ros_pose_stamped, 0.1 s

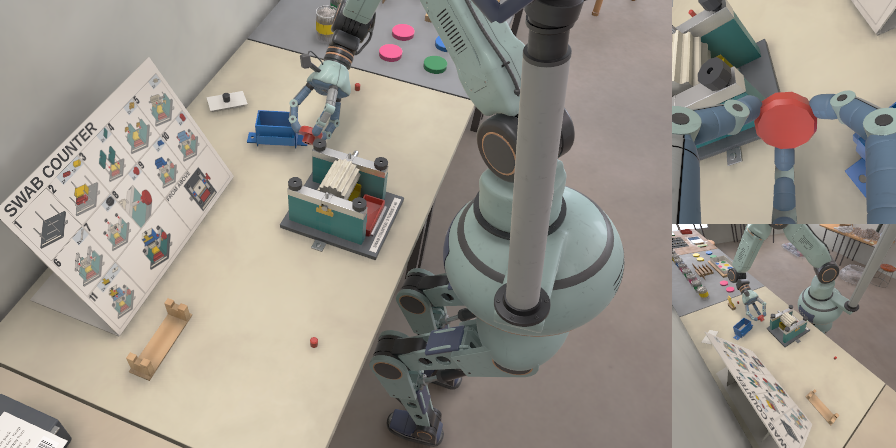R 378 -54 88, 0 84 -54, 58 -44 -68, 42, tips 0 -27 145, 25 16 146, -25 15 145. Base. Camera -44 876 1013, 23 -60 -77, -92 -39 2
pose: {position: {x: 0.3781, y: -0.0543, z: 0.0884}, orientation: {x: -0.837, y: -0.267, z: -0.145, w: 0.455}}
gripper: {position: 0.0419}
thumb: {thumb_x: 0.0000, thumb_y: -0.0273, thumb_z: 0.1446}
index: {index_x: 0.0255, index_y: 0.0160, index_z: 0.1455}
middle: {middle_x: -0.0253, middle_y: 0.0152, middle_z: 0.1454}
base: {forward: 0.0000, left: 0.0000, turn_left: 0.000}

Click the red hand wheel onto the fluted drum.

pose: {position: {x: 0.3316, y: -0.0746, z: 0.0818}, orientation: {x: -0.765, y: -0.223, z: -0.167, w: 0.581}}
gripper: {position: 0.0273}
thumb: {thumb_x: 0.0000, thumb_y: 0.0109, thumb_z: 0.1202}
index: {index_x: -0.0205, index_y: -0.0130, index_z: 0.1035}
middle: {middle_x: 0.0217, middle_y: -0.0118, middle_z: 0.1034}
base: {forward: -0.0001, left: 0.0000, turn_left: 0.000}
